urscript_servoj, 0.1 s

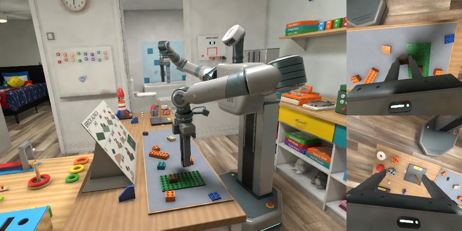R joints 151 81 -114 121 -62 116 -135, 363 -470 1051, 0 0 -100, 0 100 0, 128. L joints 113 58 -120 106 99 -76 38, 571 378 822, 0 -1 -100, 10 99 -1, 30. Torso joints 559. Base. Camera 858 1078 1224, -32 -91 -27, -94 34 -5
servoj([2.6327, 1.4156, -1.9925, 2.1169, -1.0854, 2.0161, -2.3618]) # right
rq_move(0) # right
servoj([1.9678, 1.0046, -2.1021, 1.8492, 1.7286, -1.3263, 0.6659]) # left
rq_move(194) # left
set_torso([0.559])
set_base([0.000, 0.000, 0.0000])

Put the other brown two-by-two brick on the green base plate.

servoj([1.9630, 1.0582, -2.1182, 1.7775, 1.7155, -1.3332, 0.4952]) # left
rq_move(214) # left
set_base([0.000, 0.000, -0.0002])
